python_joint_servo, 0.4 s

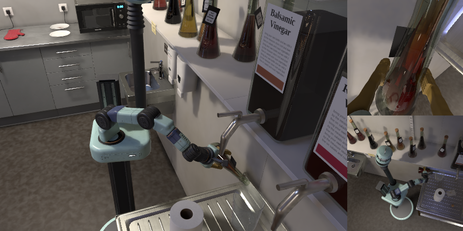R joints -52 63 62 68 53 -20, 215 467 1050, -38 71 -60, 28 -52 -80, 56. Torso joints 843. Camera 1060 128 1885, -81 12 -57, 14 99 1
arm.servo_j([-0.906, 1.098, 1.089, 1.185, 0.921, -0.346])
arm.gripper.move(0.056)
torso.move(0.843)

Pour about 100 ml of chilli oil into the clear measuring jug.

arm.servo_j([-0.901, 1.086, 1.101, 1.184, 0.925, -0.349])
arm.gripper.move(0.046)
